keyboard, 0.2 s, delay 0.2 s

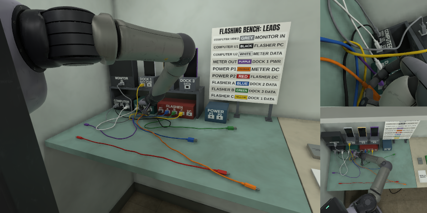R -96 339 884, 2 92 39, -70 -27 67, 1, tips 15 29 91, 16 46 92, 6 38 52, -8 37 46. Base. Camera 362, -2 33 95, 100 5 0

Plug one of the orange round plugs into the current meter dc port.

> a1 r5 s2 x1
